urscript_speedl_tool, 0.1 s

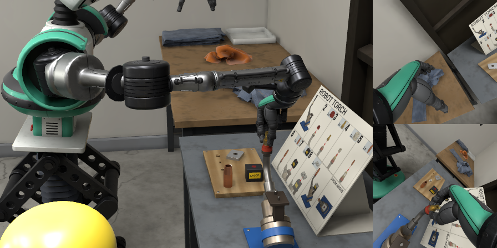R 191 527 1195, -1 100 -3, -22 2 97, 11, tips 14 33 124, 24 59 126, 6 58 125, -10 40 60, -21 40 54. L 28 314 1856, 0 100 0, -100 0 -9, 96, tips 15 12 123, 21 -106 124, 4 -106 125, -13 -107 122, -28 -104 102. Base. Camera 777, -1 38 93, 100 2 0

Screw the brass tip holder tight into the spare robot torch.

speedl(in_tool([-0.002, 0.005, 0.000, -0.03, 0.02, 2.02]), a=5) # right
rq_move(255) # right
set_thumb([0.000, 0.000, 0.000]) # right
set_index([-0.002, -0.009, -0.004]) # right
set_middle([0.000, 0.000, 0.000]) # right
set_ring([0.000, 0.000, 0.000]) # right
set_little([0.000, 0.000, 0.000]) # right
speedl(in_tool([0.000, 0.000, 0.000, 0.00, 0.00, 0.00]), a=5) # left
rq_move(0) # left
set_thumb([0.000, 0.000, 0.000]) # left
set_index([0.000, 0.000, 0.000]) # left
set_middle([0.000, 0.000, 0.000]) # left
set_ring([0.000, 0.000, 0.000]) # left
set_little([0.000, 0.000, 0.000]) # left
set_base([0.000, 0.000, 0.00])
